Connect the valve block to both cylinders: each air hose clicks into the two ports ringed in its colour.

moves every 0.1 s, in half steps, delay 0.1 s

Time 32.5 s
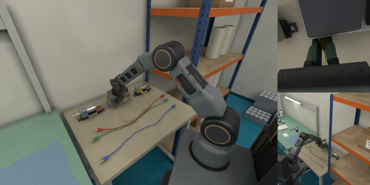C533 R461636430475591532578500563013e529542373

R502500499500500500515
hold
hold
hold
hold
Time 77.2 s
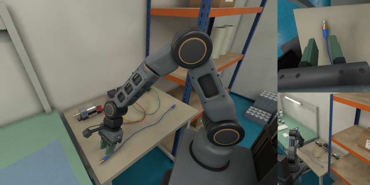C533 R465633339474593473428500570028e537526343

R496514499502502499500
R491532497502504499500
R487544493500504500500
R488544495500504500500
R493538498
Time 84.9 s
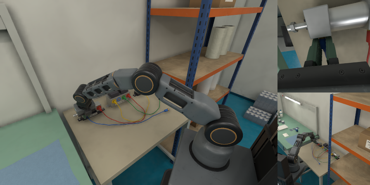C533 R423636398477593528578500563013e509558359

hold
R503498501
hold
R501500502
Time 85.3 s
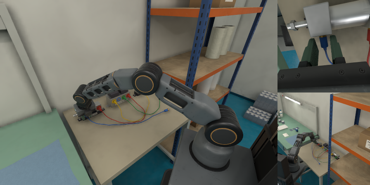C533 R423636397477593528578500563028e510558359

hold
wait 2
R507478496500510500500
R517456493500522500500
R536448493500532500500
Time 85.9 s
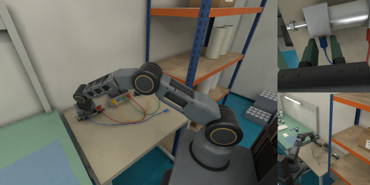C533 R424635397477593529579500561028e510557359

R555460502500534500500
R574476511500536500500
R587488517499538498500
R592498520499538498500
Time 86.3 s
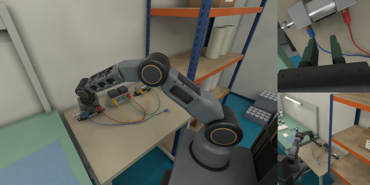C533 R434626397484593533591501541028e516547357

R592498520500538500500
R594498519500538500500
R592496522499538498500
R592498520499536498500
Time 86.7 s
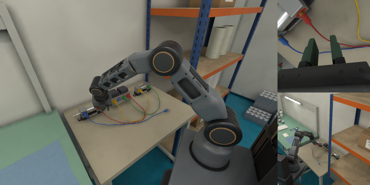C533 R454626402494593536599501515028e525537357

R592500520501538497500
R591502518502538499500
R589502518500538500500
R592502520500538500500
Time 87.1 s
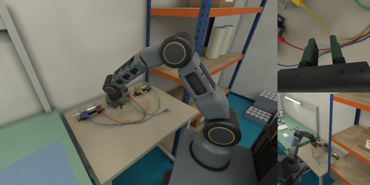C533 R473626406504593536599501488028e533531358

R591504518499536498500
R591508518499536498500
R589508518499538498500
R591508518500538500500
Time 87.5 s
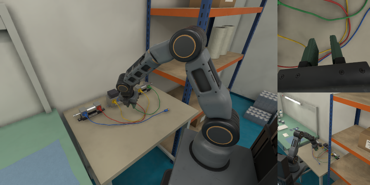C533 R492627410513593533592501462028e541527359

R591510516500536500500
R589512517500536500500
R589514518499538498500
R589514517499538498500
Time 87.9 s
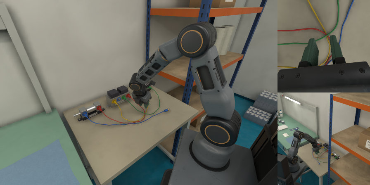C533 R511629414521594528579501438028e548525361

R591514516500538500500
R589512517500536500500
R587512517500536500500
R576512514499532498500
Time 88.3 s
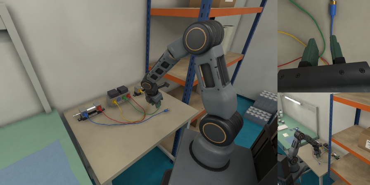C533 R530632418528594521559501419028e553524363

R559510509499524498500
R533504505500514500500
R511500503
hold
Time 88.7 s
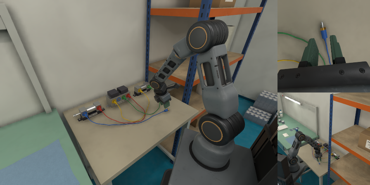C533 R542634420531594515544500410028e557524366

hold
hold
R501514502499498498500
R503530501501496497500
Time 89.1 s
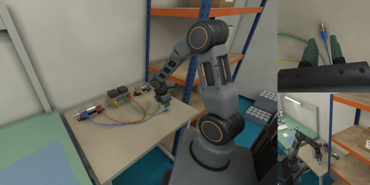C533 R542634421531594515543500410028e557524366

R505542503
R504542501500498500500
R503536501500498500500
R501528502
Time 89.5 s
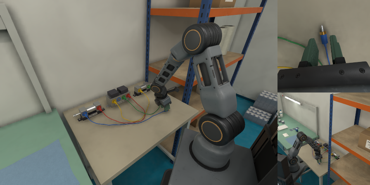C533 R543642421532594516545500411028e554527371

R502520499
R500512500
hold
R500502500
